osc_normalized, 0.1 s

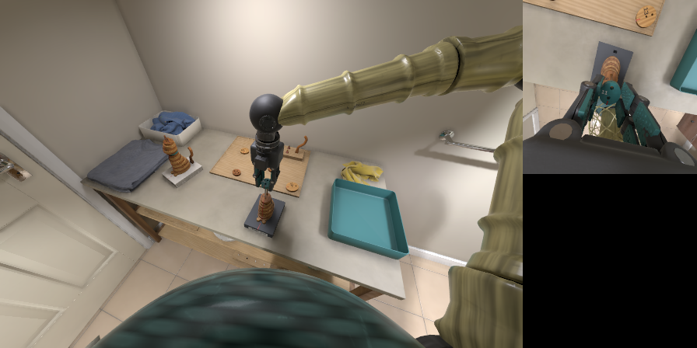R 507 16 230, 0 0 -100, -34 -94 0, 32. Base. Head 4 46. Camera 130 5 657, 69 5 -72, 7 -100 0

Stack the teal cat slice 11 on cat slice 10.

[0.000, -0.001, -0.017, 0.000, 0.000, 0.000, 1.00, 0.000, 0.000, 0.000, 0.000, 0.000]
